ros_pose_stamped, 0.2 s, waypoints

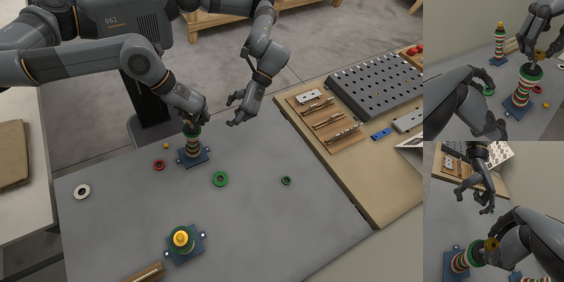R 533 36 1053, 1 0 -100, 63 78 0, 26, tips 17 26 123, 25 67 125, 6 69 124, -13 42 57. L 533 174 992, -29 -49 -82, -91 40 9, 39, tips 17 -8 116, 27 -84 117, 6 -43 75, -13 -40 66. Camera 873 -102 1555, -42 27 -87, 45 89 6
right_pose: {position: {x: 0.5335, y: 0.0360, z: 1.0530}, orientation: {x: 0.332, y: 0.943, z: 0.001, w: 0.004}}
right_gripper: {position: 0.0258}
right_thumb: {thumb_x: 0.0169, thumb_y: 0.0259, thumb_z: 0.1234}
right_index: {index_x: 0.0254, index_y: 0.0675, index_z: 0.1245}
right_middle: {middle_x: 0.0056, middle_y: 0.0690, middle_z: 0.1241}
right_ring: {ring_x: -0.0135, ring_y: 0.0422, ring_z: 0.0569}
left_pose: {position: {x: 0.5328, y: 0.1735, z: 0.9922}, orientation: {x: 0.532, y: -0.791, z: 0.129, w: 0.272}}
left_gripper: {position: 0.0387}
left_thumb: {thumb_x: 0.0172, thumb_y: -0.0084, thumb_z: 0.1159}
left_index: {index_x: 0.0272, index_y: -0.0838, index_z: 0.1167}
left_middle: {middle_x: 0.0056, middle_y: -0.0433, middle_z: 0.0746}
left_ring: {ring_x: -0.0131, ring_y: -0.0401, ring_z: 0.0664}

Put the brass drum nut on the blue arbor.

right_pose: {position: {x: 0.5336, y: 0.0360, z: 1.0469}, orientation: {x: 0.332, y: 0.943, z: 0.001, w: 0.003}}
right_gripper: {position: 0.0109}
right_thumb: {thumb_x: 0.0179, thumb_y: 0.0379, thumb_z: 0.1204}
right_index: {index_x: 0.0245, index_y: 0.0615, index_z: 0.1231}
right_middle: {middle_x: 0.0056, middle_y: 0.0629, middle_z: 0.1222}
right_ring: {ring_x: -0.0133, ring_y: 0.0414, ring_z: 0.0573}
left_pose: {position: {x: 0.5328, y: 0.1732, z: 0.9923}, orientation: {x: 0.533, y: -0.791, z: 0.129, w: 0.272}}
left_gripper: {position: 0.0384}
left_thumb: {thumb_x: 0.0172, thumb_y: -0.0083, thumb_z: 0.1159}
left_index: {index_x: 0.0270, index_y: -0.0838, index_z: 0.1167}
left_middle: {middle_x: 0.0056, middle_y: -0.0434, middle_z: 0.0747}
left_ring: {ring_x: -0.0131, ring_y: -0.0401, ring_z: 0.0665}
